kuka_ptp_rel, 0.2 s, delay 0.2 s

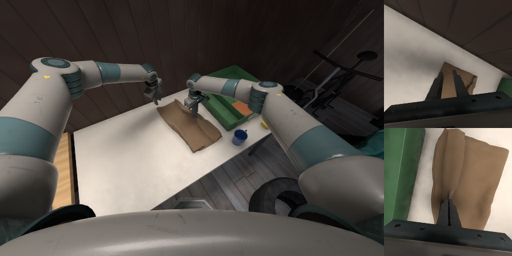R joints 75 8 -95 61 79 -77 14, 706 -20 68, 1 -2 -100, -65 76 -2, 3. L joints 88 25 -114 68 -98 58 116, 793 237 113, 25 7 -96, 89 -40 20, 30. Torso joints 795. Base. Head 0 54. Camera 131 1 729, 58 0 -82, 0 -100 0

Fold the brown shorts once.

R: PTP_REL {A1 -0.39, A2 0.55, A3 1.54, A4 -3.23, A5 1.93, A6 0.10, A7 -4.44}
R: GRIP(5.8)
